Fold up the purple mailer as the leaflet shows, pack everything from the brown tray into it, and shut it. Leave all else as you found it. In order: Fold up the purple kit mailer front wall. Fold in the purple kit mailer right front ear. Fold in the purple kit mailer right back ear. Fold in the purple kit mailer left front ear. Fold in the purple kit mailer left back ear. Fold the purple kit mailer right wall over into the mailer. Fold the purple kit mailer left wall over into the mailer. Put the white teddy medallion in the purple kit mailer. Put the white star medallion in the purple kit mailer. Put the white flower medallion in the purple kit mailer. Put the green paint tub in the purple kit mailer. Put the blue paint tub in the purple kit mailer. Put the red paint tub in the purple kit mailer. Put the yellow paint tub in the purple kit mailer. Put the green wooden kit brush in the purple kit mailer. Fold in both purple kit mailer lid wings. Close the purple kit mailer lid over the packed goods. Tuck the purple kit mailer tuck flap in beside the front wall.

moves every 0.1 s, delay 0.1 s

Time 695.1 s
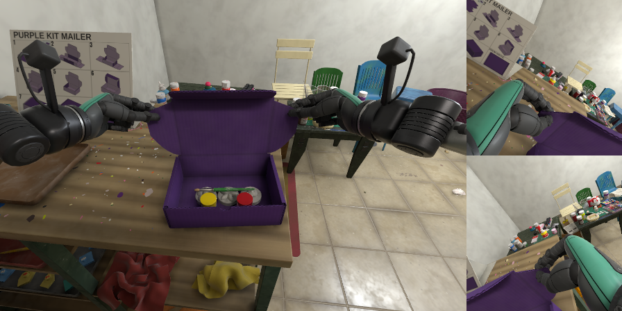C540 R533557353419543540544500590000t515537624i524549625m507553625r490541557l479541552e622542253 L458557350578543545550500413000t515462624i524450625m507448625r490459558l478459553e386570244 E498526

R493500489500518500500m499493497r500501499l500501499 L506499490500481500500
R491500488500518501500e489504519 L509498489500481500500i497508497m498509495r499498499e518515514
R488500487500518501500e484504525 L511498488500481500500
R485499487500518500500e479506531 L514498488500481500500
R482500487499518500500i496489496m499491495r500501500e473508536 L517499488500482500500
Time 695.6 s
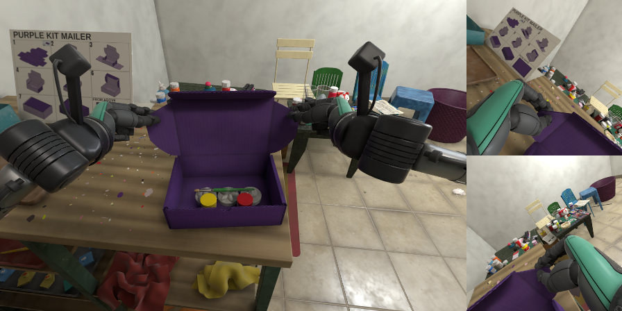C540 R532556348439542567574500568000t515539623i524550626m507554625r490542556l478542551e618544259 L460556345556543571578500438000t514461624i524449626m506447625r490457556l478458551e394578249 E498526

R479500488499517500500e467508538 L520498490500483500500
R476500490500516500500t503512496i496488495m499493497e463507538 L523498492500484500500i497511495
R474501493500512499500 L525499495500488500500
R472501496499507499500t502514495m500497499 L527500499500493500500m500505498
R478502499499503500500 L522500501500497500500i497511496
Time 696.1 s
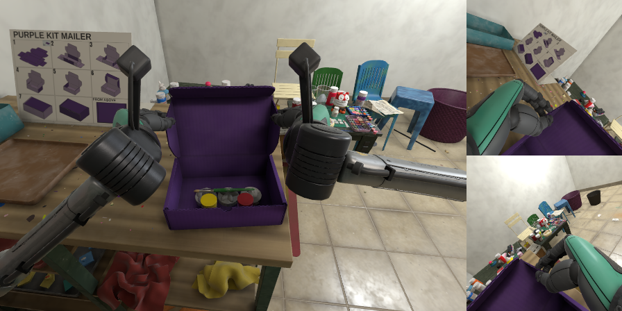C540 R523555344459542581589500545000t516536624i523552626m506550624r490543556l478542551e603548277 L469556342535542584592500461000t516463624i524447626m506449624r490457556l478458551e410584262 E498526

R486502500 L515500501
Rt497517494i498485495
hold
Rt495516494m499495498 Lt498485494
R494501499t497508498i498493498m499498499 Lt499493498i499506498m500504499
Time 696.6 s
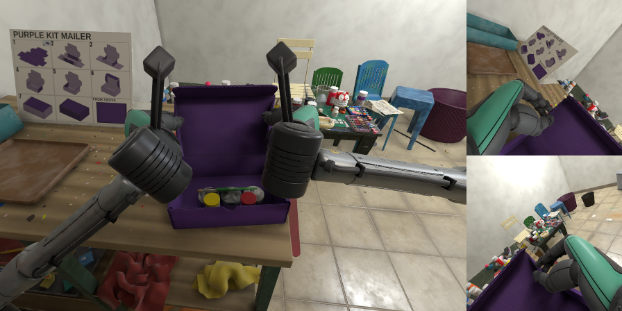C540 R520555344462542583591500541004t521535625i525555627m507553625r490543556l478542551e596549281 L472556342531542585594500465002t518463624i524445627m507447625r490457556l478458551e416584265 E498526

R495501499t499500500i499500500m500501500 L504500500t500501500i500499500m500499500
R500501498500495499500t499499500i499501500 L500499499500506500500
R507501497500491499500t499499500i499501500m501502500 L493499497500509500500t500502500i499499500m500499500
R516501496499485500500t499498500i499502500m500503500 L483500495499514500500t500502500i499499500m500498500
R524500495499479500500t499497500i500504500m500504500e552489451 L475500493500521500500t500503500i499498500m500496500e448491461
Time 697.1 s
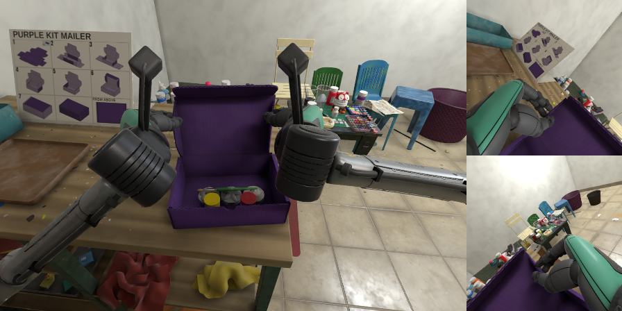C540 R522555343456542579587500549007t521533625i524556627m507554625r490543556l478542551e600549278 L470556341539542582590500457006t518465625i524442627m507445625r490457556l478458551e413584263 E498526

R529499493500475500500t496492499i500513499m500510500r500500503l500500502e555484438 L472499492500525500500t499508500i500493498m500491500r500501502l500501501e439481450
R528497492501474500500t496488499i500520497m500514500r500499504l501498505 L473498490500526500500t498513500i500490498m500486500r500502506l501502505e441471446
R527498492500473500500t496486499i500519497m500516500r500498507l501496505 L474498490500526500500t498516500i500484499m500484500r500501505l500502504e447461445
R527499492500473500500t497491500i500511499m500511501l501498505 L474499491500526500500t498510500i500488500r500501503l501502504e453450446
R524498496500475500500t498497500i500503500r500500503l500500503 L479499495500525500500t499504500r500502504l501501504e463445458
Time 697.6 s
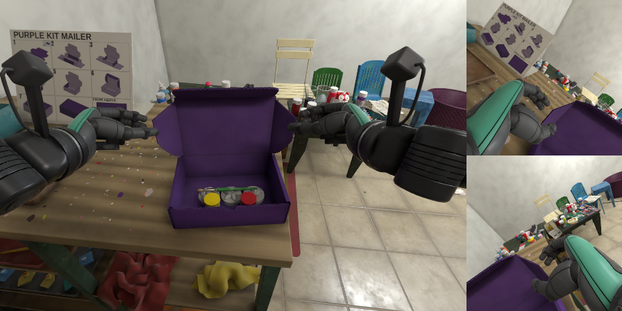C540 R533556339429543556562500578035t517521624i523573625m507569625r490542561l479540555e623542250 L459556337567543561567500426032t516478625i523431626m507430625r490459560l478460555e386574239 E498526

R517498502499477500500r500500502l500500503 L485498501499523500500l501500504e476449476
R512498508499479500500r500500502 L488498507498521500500i501500500e487461492
R508497513499481499500i501499500 L490498513498519500500r500500502
R504498515499483499500r500499501 L493499515499517500500r500499501
R501498517499483499500r500499501 L496498517499518501500r500499501
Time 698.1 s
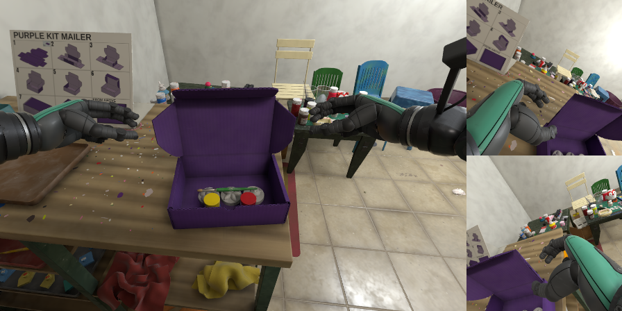C540 R540555340413544521524502597042t515518624i524576625m507575626r490541565l479539559e627538238 L452555337586544527531498405042t515482625i524424626m507425625r490461565l479461559e375553229 E498526

R501499519498480499500 L497499519498520501500
R500499521497477499500e486514536 L499499521497523501500
R499499522498475499500e481516542 L500499522497525501500
R499499522498474499500 L500499522498526501500
R499498522498474499500 L499499522498526502500
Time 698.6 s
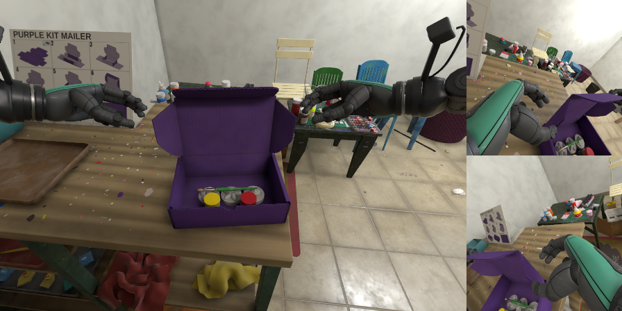C540 R541555349413546484485506599042t515518624i524575625m507575626r490540566l479539559e621542253 L451555346588546491492494400042t515482625i524424626m507425625r490460566l479461559e385565247 E498526

R498498520498476498500 L499498521498524502500
R499499513499485499500 L500498513499515501500
hold
L499500499500500501500
hold
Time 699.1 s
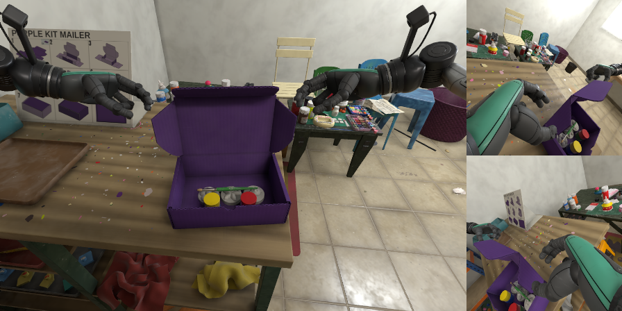C540 R541554355421546460459508591042t515518624i524575625m507575626r490540566l479539559e608545272 L451554352582546466465492407042t515482625i524424626m507425625r490460566l479461559e398562267 E498526

hold
hold
hold
hold
L499500500
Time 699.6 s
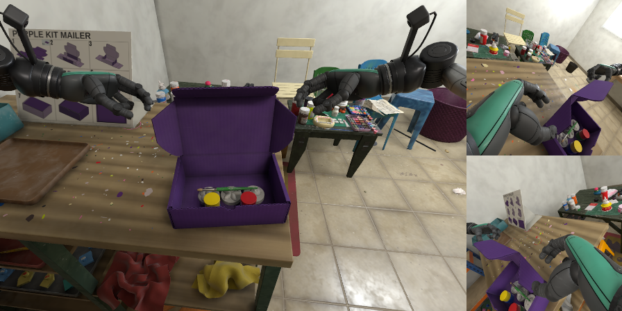C540 R541554355421547460459508591042t515518624i524575625m507575626r490540566l479539559e608545272 L450554352581547466466491406042t515482625i524424626m507425625r490460566l479461559e398562267 E498526

hold
L500500500
hold
hold
R486500500500498500500 L518500497501499500500
R473500500501497500500 L535500495501497500500
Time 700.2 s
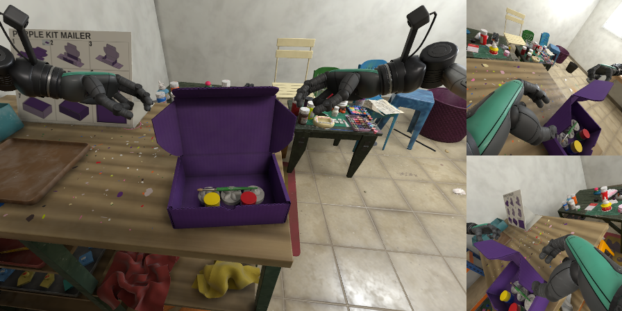C540 R541554355421547460459508591042t515518624i524575625m507575626r490540566l479539559e608545272 L450554352581547466466491406042t515482625i524424626m507425625r490460566l479461559e398562267 E498526

R467499499 L540500495
R469498496 L533499497
R473498493e498497502 L528498496
R478499491502500500500 L523498494502500500500
R486500487507500500500t499501500 L516500488507500500500
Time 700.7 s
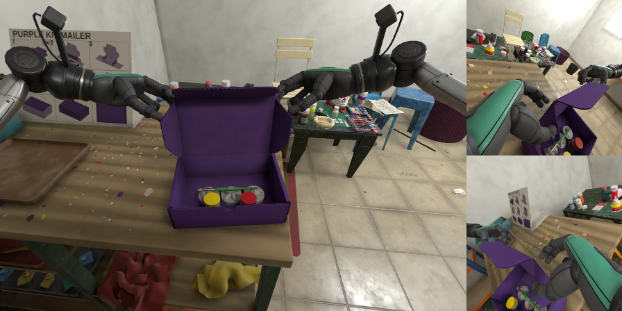C540 R526554354422547458457508590043t515517624i524575625m507575626r490540566l479539559e605546275 L467554350582547468468492406043t514482625i524424626m507425625r490460566l479461559e400565268 E498526

R493503483513500501500 L509503483513500500500e487510482
R499504480517501501500t500502500 L504504480517499501500
R501505478519501501500 L502505478518500501500t501499499
R502505478519500501500 L502506478519500501500
R501507479519500501500 L502508479519500501500i499501499
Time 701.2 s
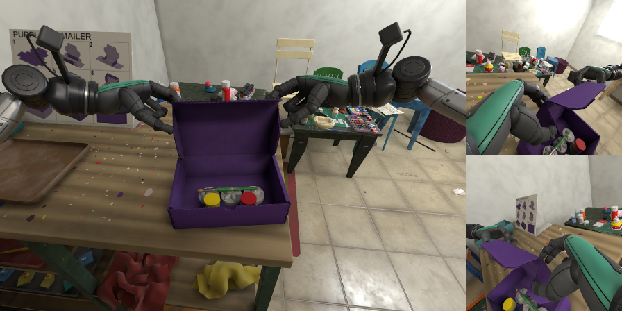C540 R523556346421554471457487589042t515518624i524575625m507575626r490540566l479539559e612548266 L472556343582554480468513406042t515482624i524424626m507425625r490460566l479461559e395570259 E498526

R501510481519500501500 L502510481519500501500
R501512483519500501500 L501512482519500501500i499503499
R501514484519500502500t500501500 L501514483519500501500
R501514485519500502500e508509480 L501516485519501501500t500497500i500502500m500502499
R501516486519500501500 L502517486519501501500t500493500i500504500m499504499r500500498l500500498
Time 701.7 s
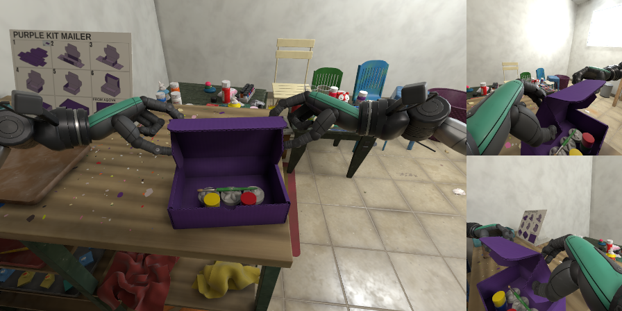C540 R523561337420559490458456579042t515518624i524575625m507575626r490540566l479539559e619553254 L472561334580560501468544416043t515482624i524422625m507425625r490460566l479461559e390576244 E498526

R500516488519500501500 L502517487519501501500t500490499i500505500m499505499r500500497
R500518489519499501500e498527483 L501519489519501501500r500500497l501500497
R500519491519499501500e494534483 L501520491520500501500t501494499r500500497
R500520492519500501500e490539482 L501521493520500501500t500499500r500500497l501499498
R500518494518500501500e487539483 L501519494518500501500t500502501i499502500m500500501l500500498
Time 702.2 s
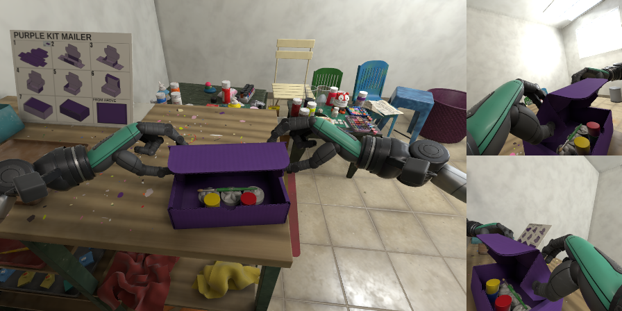C540 R523569331419558510458431559041t515518624i524575625m507575626r490540566l479539559e620563245 L473569328579557521467569436034t515475623i524424625m506429624r490460562l479461556e394587232 E498526

R501512497511500501500 L500513497511500501500t500503501r500499498l500499498
R501505500504500501500 Li500501500r500499500l500500499
Rt501501500 Lt500502500i500501500m500499500r500499501l500500501
L501502501i501500500r500500502l500501502
Lt500502500r500500503l500501502
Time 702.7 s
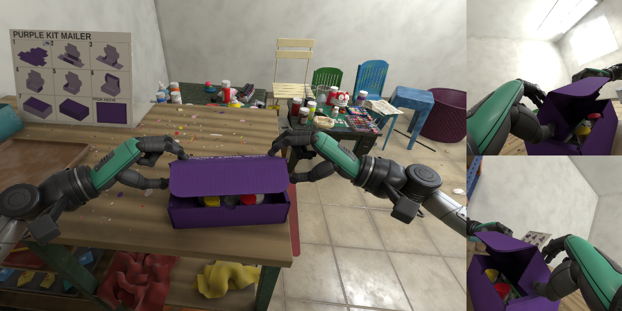C540 R524574330418554520460421547041t515519624i524575625m507575626r490540566l479539559e617573240 L473574327578554531466579449036t515478624i524424626m506428625r490459560l479460554e400593226 E498526

Rt501500500i500501500m500501499 Li500501500l501500502
R509497501498500500500t500493500i500507500m500507499e501500497 Lr500500502
R523494503496500500500t500486500i500512500m500512500e502499494 Li499501500l500500501
R533492505494499500500t500484500i500512500m500512500e502499493 Ll500500501
R535491505493499500500t500491500e502499495 Lr500500501
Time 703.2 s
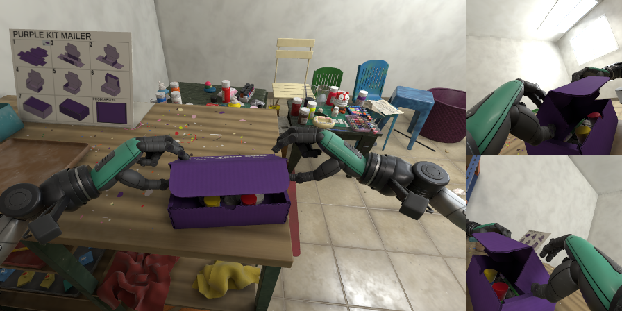C540 R528573330418555519459423549054t515512624i524582625m507582625r490540566l479539559e617573239 L473574327578554530466578448039t515479624i524423626m506427625r490459564l479460557e400593227 E498526

R528487504491502495500t500498500e511482498
R517480502487504488500e521456502
R507471499485506482500e523439506
R503468497483508479500e515444509
R502468497482509479500 Ll500500501
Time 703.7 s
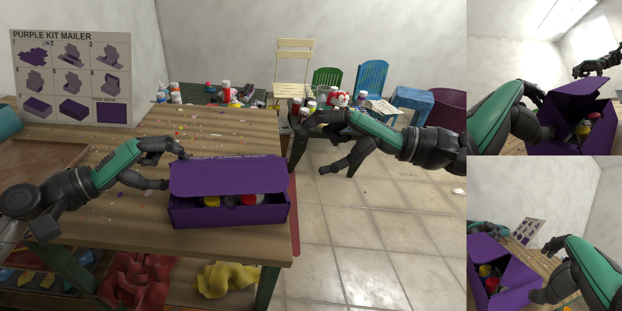C540 R540565332428569510452440564070t515504625i524589625m507589625r490540566l479539559e624558239 L473574327578554530465578448039t514480624i524423626m506427625r490459565l479460558e400593227 E498526

R501468498481510479500
R498471499481510478500
R494473499483511478500
R476483498487512479500
R452496496492514480500
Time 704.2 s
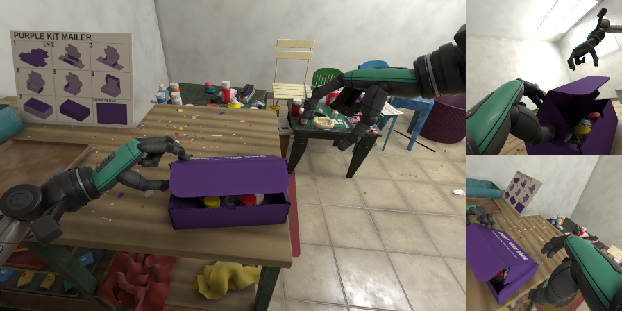C540 R541552330461592494450485585070t515504625i524589625m507589625r490540566l479539559e620548254 L473574327578554530466578448040t514480624i523423626m506427625r490459565l478460559e400593227 E498526

R436505495495515481500
R430508495497515481500e445483558
R431509495497515482500e437477553 L500500500
R435511494498514483500e432477544
R452515491499510488500
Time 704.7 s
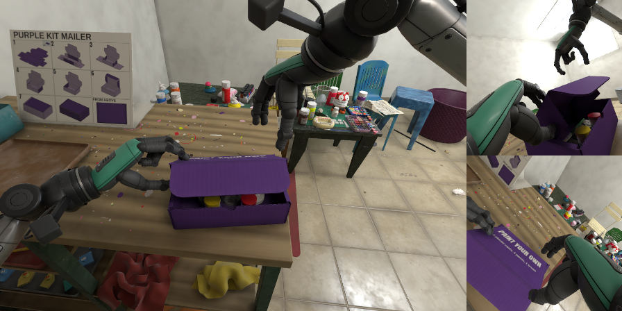C540 R513553328492599491474507596070t515504625i524589625m507589625r490540566l479539559e596541282 L473574327578554530466578448040t514480624i524423626m506427625r490459565l478460559e400593227 E498526

R473520487500505494500
R490522485 L499499500
R495521485 L496498500499500500500
R497515489 L483495500496500499500
R498507495 L467491501492500499500
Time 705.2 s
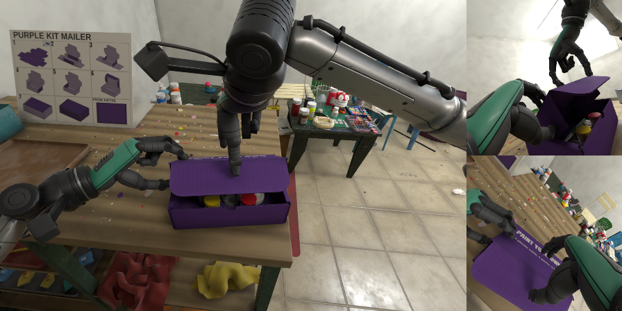C540 R500562322502600490485510598070t515504625i524589625m507589625r490540566l479539559e582541289 L472574327578555530465578448040t514480624i524423626m506427625r490459565l478460559e399593227 E498526

L461488504490500503500t500502500i500502500m500498500r500500501
L466487508491502510500e473470513
L477488514494505518500e474463527
L486489519497507524500e480461539
L490490522499508528500
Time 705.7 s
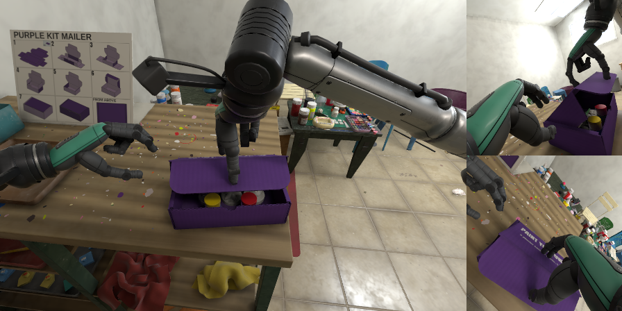C540 R499564321502600490484510598069t515504625i524589625m507589625r490540566l479539559e583542289 L456569330571567519455565439041t514482624i523425626m506425625r490459566l478460559e389581232 E498526

L490490522499508529500
L490489522499508530500
L492489521499508529500
L501493521499508526500
L514498522500509520500
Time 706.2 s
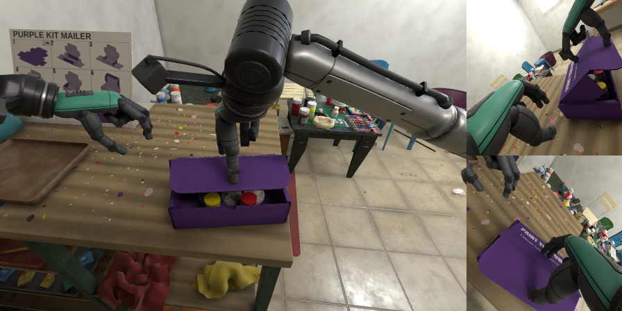C540 R499564321502600490484510598070t515504625i524589625m507589625r490540566l479539559e582542289 L449566341531595509421531447042t514482624i523425626m506425625r490459566l478460559e389564255 E498526

L532504523500509513500
L548510523501508506500
L558514523501508501500
L561515523501508499500
L558517519501508499500
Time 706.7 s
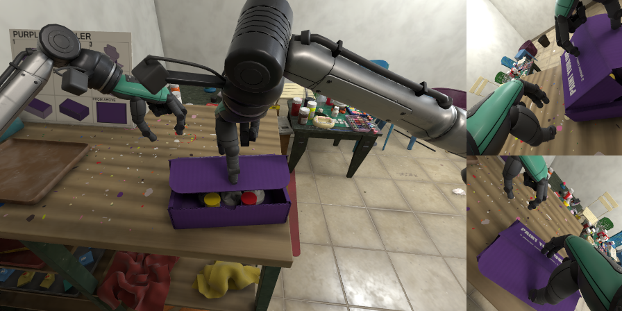C540 R499564321502600490484510598070t515504625i524589625m507589625r490540566l479539559e582542289 L466569352512599505409513460042t514482624i523425626m506425625r490459566l478460559e406560275 E498526

L553520513501509499500
Rt500500499 L547524505501510499500
L541527498501510499500
L528521496501507499500
L513509498
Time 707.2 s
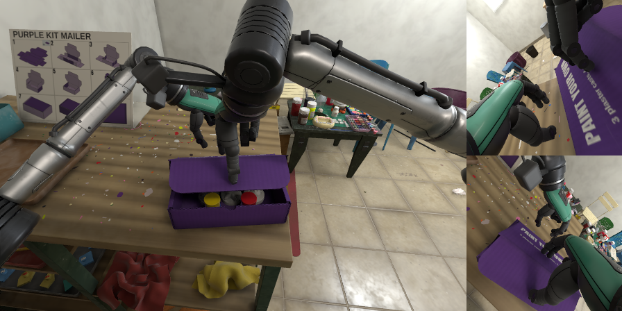C540 R499564321502600490484510598070t515504624i524589625m507589625r490540566l479539559e582542289 L492580358513599503404513476042t514482624i523425626m506425625r490459566l478460559e425561284 E498526

hold
Rt500500501
hold
hold
R500499501 L500505496500501500500
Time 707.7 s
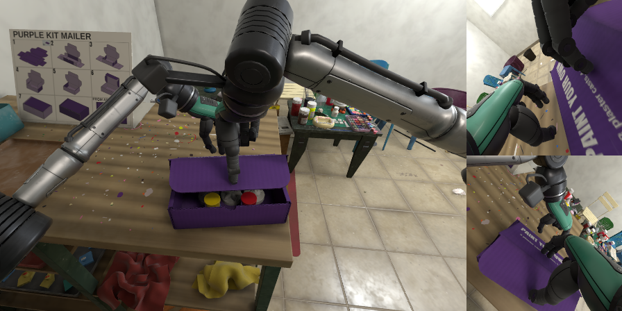C540 R499564321502600490484510598070t515504624i524589625m507589625r490540566l479539559e582542289 L495583357514599503403514479042t514482624i523425626m506425625r490459566l478460559e427562284 E498526

R500499502 L501510492
R500502502503501500500t500501500 L501511492
R500507502506501501500 L501508494
R500511503508500501500 L501505496
R501513505510500501500 Le497499499
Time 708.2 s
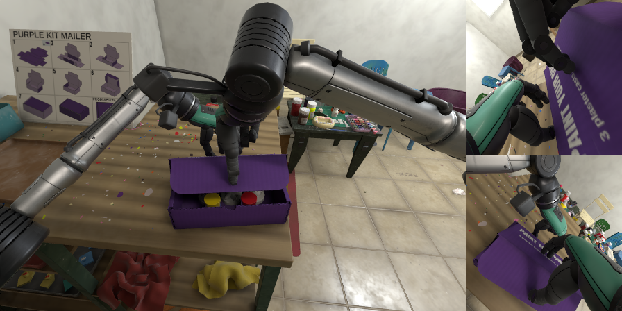C540 R499566322501600495485505599070t515504624i524589625m507589625r490540566l479539559e583542289 L496587354514599503403514480042t514482624i523425626m506425625r490459566l478460559e425565282 E498526

R500513506509500501500
R500511506506500501500t500502500 Lt501500500
R500508504
Rt500504500
hold
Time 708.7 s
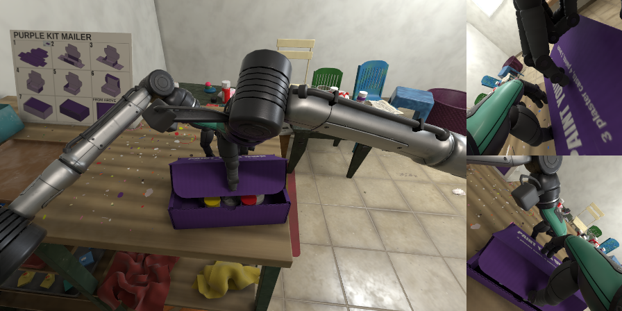C540 R499571325499600505485495599072t515502624i524589625m507589625r490540566l479539559e586545288 L496587354514599503403514480042t514482624i523425626m506425625r490459566l478460559e424565282 E498526

R500500501501500500500t499505500 L500500499
Rt499505501
Rt499506501
hold
R500503504499500500500 Lt502500501
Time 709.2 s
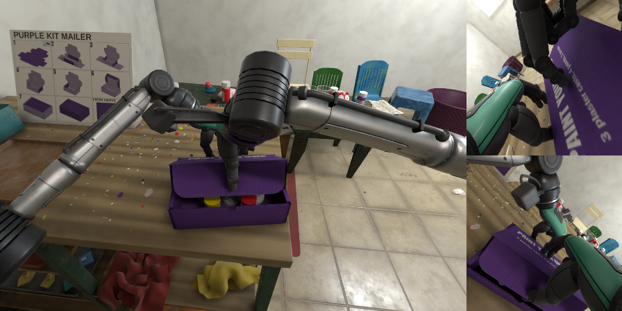C540 R499571325499600506485494599071t515503624i524589625m507589625r490540566l479539559e586545288 L496587354514599503403514480042t514482624i523425626m506425625r490459566l478460559e424565282 E498526

R500506507t500506500
R501509506502500500500
R501510502506500501500
R501511497509500501500 Lt502500500
R501510494509500501500t499506501e508503496
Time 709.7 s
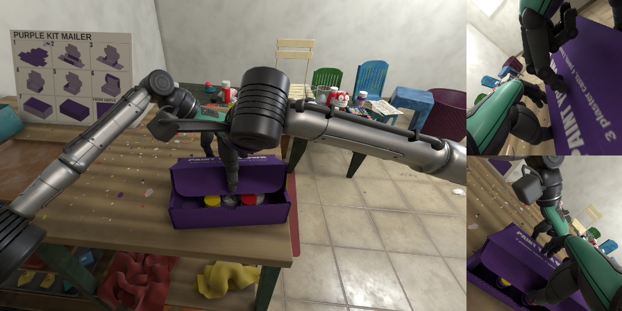C540 R499573326499600508484492598071t515503624i524589625m507589625r490540566l479539559e586547287 L496587354514599503403514480042t514482625i523425626m506425625r490459566l478460559e424565282 E498526

R501509495504501501500t499506501
R500507498497500500500t499506501
R500508500491500499500
R500509500487500498500t500503500i499497501
R500508500490500498500t500506500i499495501m500496501r500500499l500500499 Lt503499499
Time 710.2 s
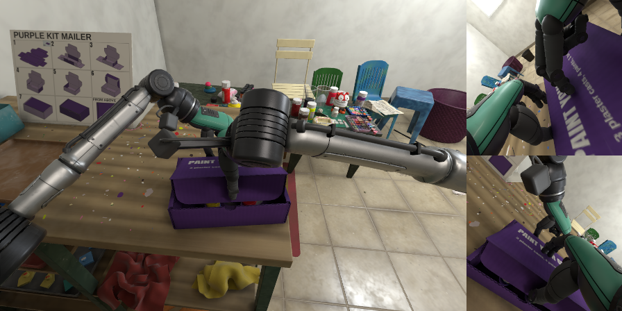C540 R499577325498600509485491598072t515503625i524590625m507591624r490540566l479539559e588548286 L496587354514599503403514480042t514482625i523425626m506425625r490459566l478460559e424565282 E498526

R500506501494500499500t501509500i499494500m499495501r500500497l500501498
Rt501512500l501500497
Rt501513500i500494500m500495501r500500497l501501497
R501506500t501514501i500493501m500494501r500500497 Lt503501500
R502506499t501515501r500500497l500500498
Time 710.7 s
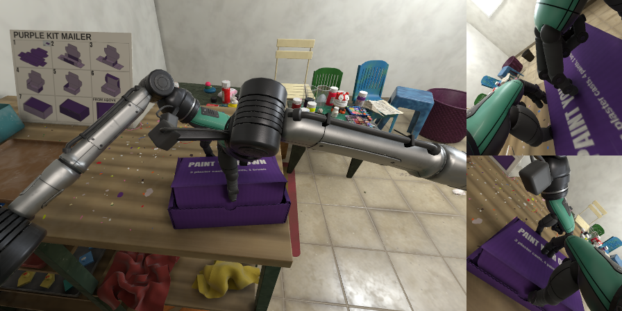C540 R499577324499600504485496599073t515501624i523589625m506590624r490540563l479539557e586548287 L496587354514599503403514480041t515481624i523425626m506425625r490459566l478460559e424565282 E498526

R504505497495500499500i500493500r500500497l500500498 Lt503501501
R505505496t500516500i499492500m499493500r500500497l500500498
R506505495494500498500t500517500i499491500m499491500l500501498
R505506495493500498500t500518499i499490500m499490500r500501498l500501498 Lt502501500
R504507495493501498500t500515499i499491500m499491500 Lt501501500
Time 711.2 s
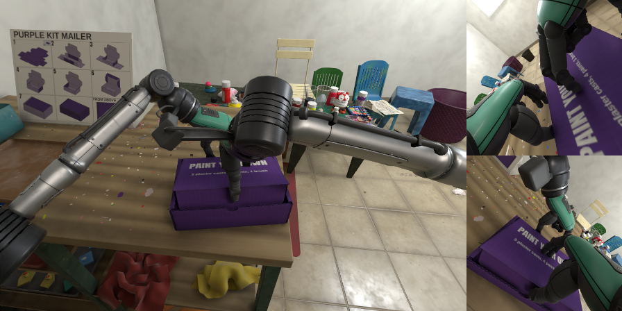C540 R500577323499600502484498599069t516505625i524589625m507591625r490540558l479540553e588548286 L496587354514599503403514480042t517482625i523425626m506425625r490459566l478460559e424565282 E498526

R503508495493501499500t500513499i499492500m499492500l500501499 L500500501t499500500
R502510494493500499500t500510500i499493500m499492500r499501499l500501499 Lt498500500
R502510495494500499500t500505500i499495500m500494500
R502509496495500498500t499501500i500497500m500496500r500502499
R501506497t499501499i500496500m500496500r500501501l501499501
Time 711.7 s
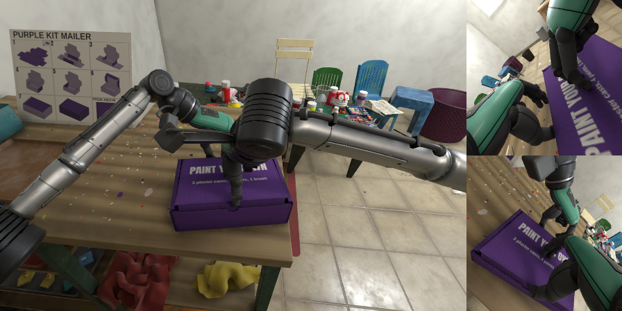C540 R501580320500600496484504599059t516512625i523585625m506586625r490542557l478542551e588549286 L496587354514599503403514480042t516482624i523425626m506425625r490459566l478460559e424565282 E498526

Rt499495499i500502500m500501501r500498510l501497508
Rt500493500i500504500m500504501
R500500500500500500500i500505500l500499506
Ri500505500m500505500
Ri500501500m500505500
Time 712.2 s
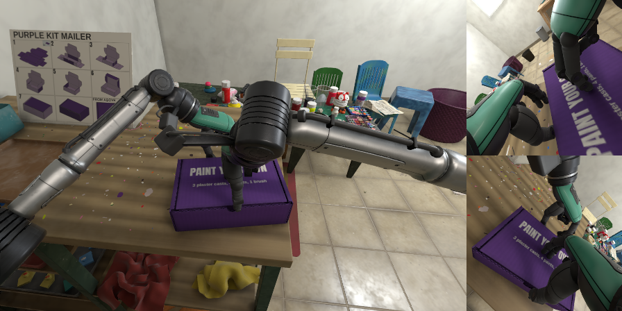C540 R501580320501600495485505599069t515504625i524590625m506588625r490540566l479539559e588549286 L496587354514599503403514480042t515482624i523425626m506425625r490459566l478460559e424565282 E498526

R500500500
hold
Ri500499500
R500502500499500500500
R500503500m500501501
hold
R500503499499500500500
